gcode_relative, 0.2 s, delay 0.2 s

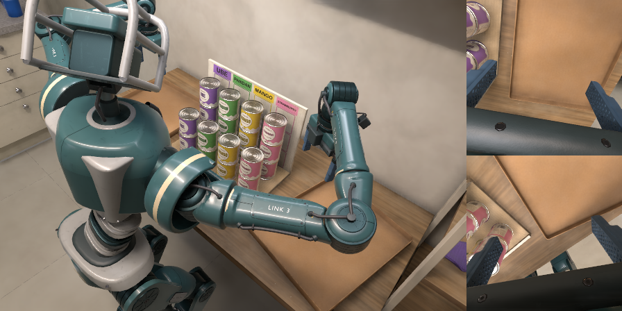R 397 -341 289, -1 0 -100, -48 -88 0, 110. L 393 341 287, -1 1 -100, -1 100 1, 110. Base. Camera -258 -561 914, 57 44 -70, 66 -75 7

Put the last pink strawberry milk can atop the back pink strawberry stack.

M2
